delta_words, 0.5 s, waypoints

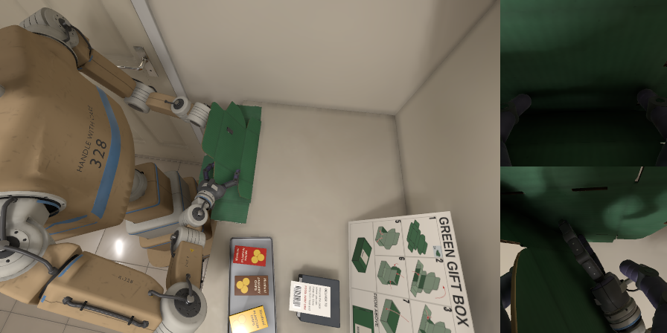R -122 759 335, 30 43 85, -94 1 33, 76, tips 0 -49 146, 0 44 147. L -65 813 454, 55 83 -7, 13 0 99, 106, tips 0 62 146, 0 -61 147. Base. Camera 1670, -4 91 41, 100 4 0

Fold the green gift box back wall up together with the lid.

R right 48 up 26 near 15 tipaway 1 ccw 8 tipleft 16 close 10t500510500i500500500 L left 3 down 14 tipaway 1 tipleft 1 close 15t500493501i500501500 B500500500
